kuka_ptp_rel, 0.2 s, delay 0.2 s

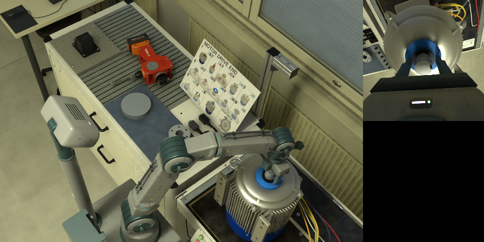R joints 23 16 -4 84 1 80 -16, 503 -219 376, 0 0 -100, -19 -98 0, 64. Torso joints 597. Base. Camera -273 -620 1798, 38 45 -81, 78 -63 2

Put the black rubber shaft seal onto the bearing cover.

PTP_REL {A1 0.04, A2 0.01, A3 -0.03, A4 -0.87, A5 0.01, A6 0.87, A7 -0.05}
